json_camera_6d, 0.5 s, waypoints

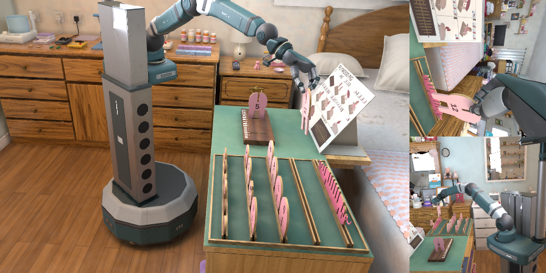R 332 -156 1090, 2 94 -33, 100 -2 0, 1, tips 15 40 125, 21 56 125, 4 56 125. Base. Camera 706, 3 -87 -49
{"arm": {"position": [0.332, -0.156, 1.090], "rotation": [0.008, 0.333, 0.943, 1.000, -0.018, -0.002], "gripper": 0.001, "thumb": [0.015, 0.040, 0.125], "index": [0.021, 0.056, 0.125], "middle": [0.004, 0.056, 0.125]}, "base": [0.000, 0.000, 0.000]}

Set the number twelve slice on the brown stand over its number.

{"arm": {"position": [0.331, -0.155, 1.089], "rotation": [0.009, 0.333, 0.943, 1.000, -0.016, -0.004], "gripper": 0.000, "thumb": [0.017, 0.056, 0.119], "index": [0.020, 0.047, 0.122], "middle": [0.004, 0.050, 0.122]}, "base": [-0.052, -0.002, 0.078]}
